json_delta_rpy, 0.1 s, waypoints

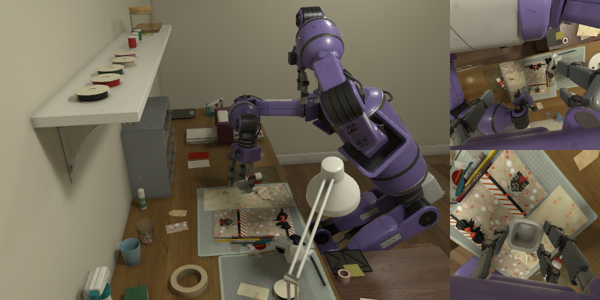R 535 60 116, 8 5 -100, 50 -86 0, 67. L 329 109 473, -2 0 -100, 0 100 0, 128. Camera 681 1264 869, -6 -89 -45, -100 8 -3

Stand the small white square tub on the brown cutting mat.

{"right": {"position": {"x": -15.9, "y": -96.8, "z": 1.5}, "rotation": {"roll": -0.5, "pitch": 0.5, "yaw": -2.0}, "grip": 0.51}, "left": {"position": {"x": 0.1, "y": -0.1, "z": 0.7}, "rotation": {"roll": 0.1, "pitch": 0.0, "yaw": 0.0}}}
